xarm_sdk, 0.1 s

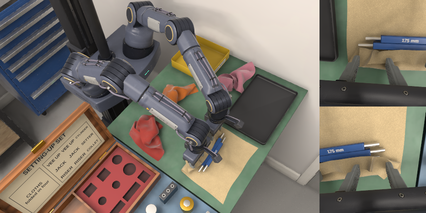R 639 -179 40, 0 0 -100, 0 -100 0, 50. L 632 -39 40, 0 0 -100, 0 -100 0, 50. Camera 889 -548 1091, -41 38 -83, 78 62 -10
right.set_servo_cartesian([638.7, -179.2, 39.9, -179.8, 0.2, -0.1])
right.set_gripper_position(387)
left.set_servo_cartesian([631.7, -38.9, 40.4, -179.7, 0.1, 0.1])
left.set_gripper_position(386)

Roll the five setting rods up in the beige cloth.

right.set_servo_cartesian([637.8, -179.9, 46.0, -179.8, 0.2, -0.1])
left.set_servo_cartesian([631.8, -37.7, 46.5, -179.8, 0.1, 0.1])
